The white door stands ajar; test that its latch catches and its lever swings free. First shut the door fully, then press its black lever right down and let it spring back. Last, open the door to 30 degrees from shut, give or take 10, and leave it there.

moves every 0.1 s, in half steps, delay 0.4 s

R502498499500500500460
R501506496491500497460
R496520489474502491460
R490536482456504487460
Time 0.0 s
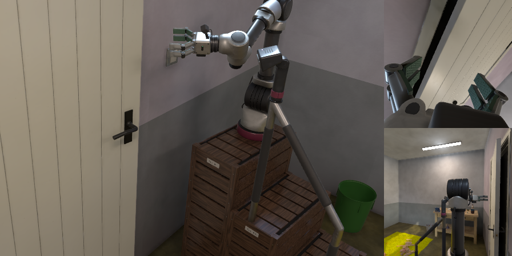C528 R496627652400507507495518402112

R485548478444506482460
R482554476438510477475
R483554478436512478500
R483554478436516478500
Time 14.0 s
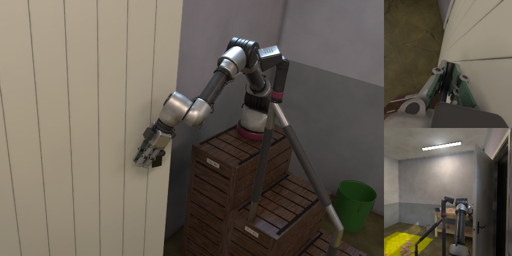C528 R479719586454589492458487590015

hold
R501494502498498501533
hold
hold
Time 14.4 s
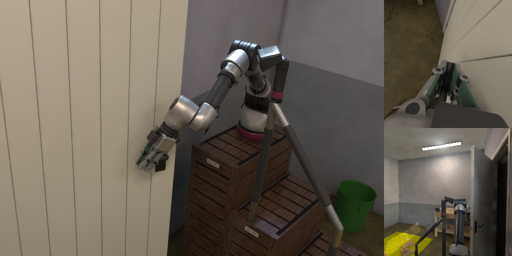C528 R482718581452587491461487591015

hold
hold
hold
hold
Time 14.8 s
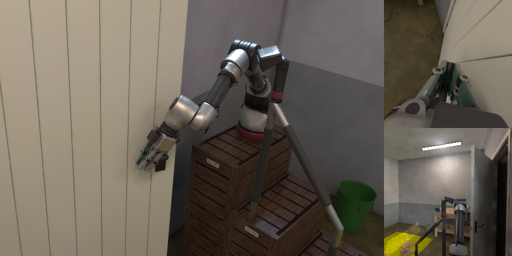C528 R482718581452587491461488591015

hold
R502482499
R499454496
R495424491
R491406486
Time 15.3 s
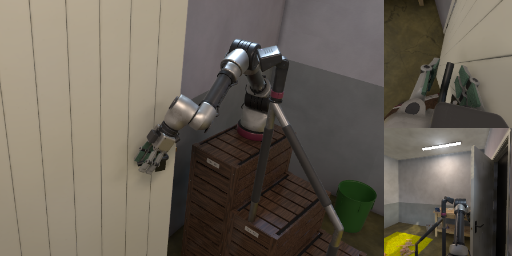C528 R481718581452587490460488591048

R490404482
R492414482
R495436483
R496460489
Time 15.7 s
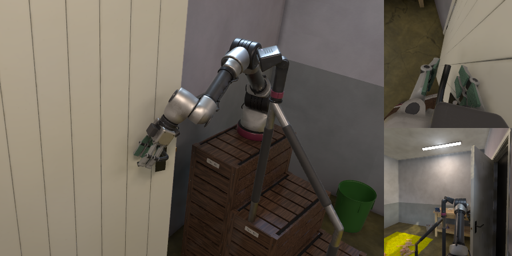C528 R480709580452587490460488591048

R498482494
hold
hold
R504496501
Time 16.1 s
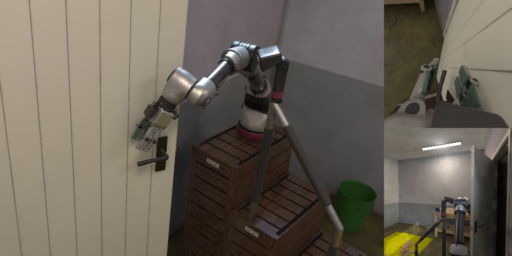C528 R478691577452587490460488591048

R504496501
hold
hold
hold
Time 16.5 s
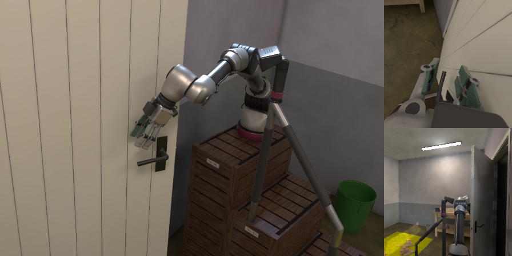C528 R478689576452587490460488591048

hold
hold
hold
hold
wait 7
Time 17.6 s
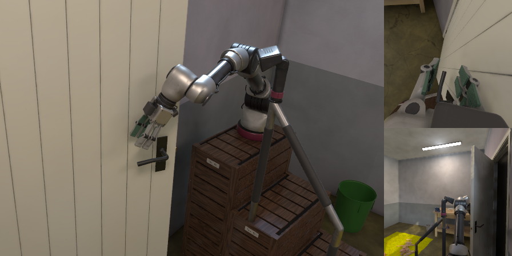C528 R478689576452587490460488591048

hold
hold
hold
hold
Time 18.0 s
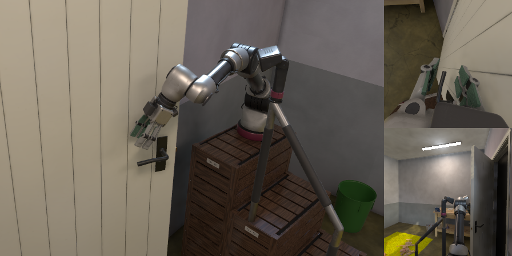C528 R478689576452587490460488591048

done
